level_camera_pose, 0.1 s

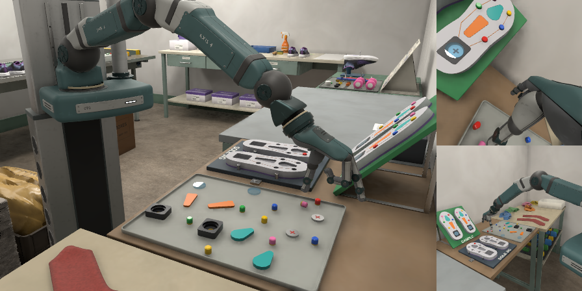R 230 330 651, 10 99 -7, 81 -12 -58, 69, tips 15 -10 124, 15 104 124, 7 43 74. Camera 388, 0 34 94, 100 0 0
R558582413510599493581488442069t500500500i500500500m500500500

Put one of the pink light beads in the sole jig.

R557585413510599493581488442069
